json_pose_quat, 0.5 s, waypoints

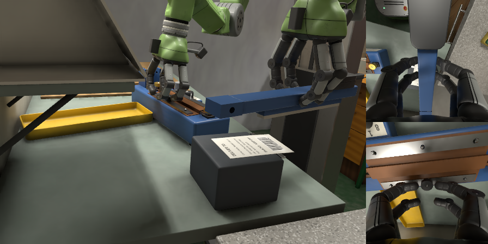R 573 81 75, 17 -1 -99, 8 100 0, 28, tips 19 -22 130, 18 22 131, -18 21 130, -18 -21 130. L 483 396 160, 0 0 -100, 1 100 0, 29, tips 19 22 146, 18 -22 146, -18 -23 146, -18 22 146. Base. Camera 926 731 292, -50 -79 -35, -85 52 5
{"right": {"position": [0.573, 0.081, 0.075], "rotation": [0.084, 0.042, 0.996, -0.003], "gripper": 0.028, "thumb": [0.019, -0.022, 0.130], "index": [0.018, 0.022, 0.131], "middle": [-0.018, 0.021, 0.130], "ring": [-0.018, -0.021, 0.130]}, "left": {"position": [0.483, 0.396, 0.160], "rotation": [0.000, 0.004, 1.000, -0.001], "gripper": 0.029, "thumb": [0.019, 0.022, 0.146], "index": [0.018, -0.022, 0.146], "middle": [-0.018, -0.023, 0.146], "ring": [-0.018, 0.022, 0.146]}, "base": [0.000, 0.000, 0.000]}

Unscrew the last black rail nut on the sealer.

{"right": {"position": [0.560, 0.066, 0.074], "rotation": [0.070, 0.600, 0.795, -0.052], "gripper": 0.026, "thumb": [0.019, -0.020, 0.130], "index": [0.018, 0.019, 0.131], "middle": [-0.018, 0.019, 0.130], "ring": [-0.018, -0.019, 0.130]}, "left": {"position": [0.483, 0.396, 0.161], "gripper": 0.014, "thumb": [0.018, -0.011, 0.129], "index": [0.019, 0.024, 0.117], "middle": [-0.017, 0.023, 0.117], "ring": [-0.017, -0.024, 0.118]}}
